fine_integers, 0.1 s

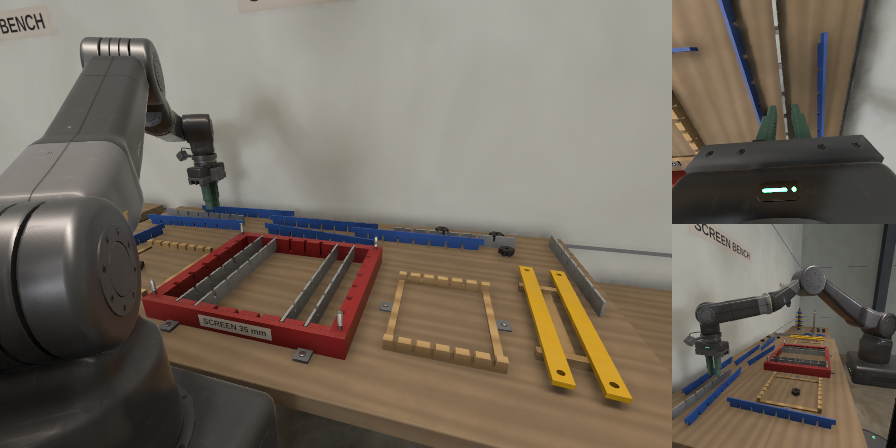R 706 376 58, 0 0 -100, 100 1 0, 20. Base. Camera -61 -279 345, 88 30 -36, 31 -95 -2
70554,37638,5820,22092,22295,-50,1978,0,0,0

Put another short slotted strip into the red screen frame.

70652,37593,5586,22092,22296,-56,1978,-5,-6,1
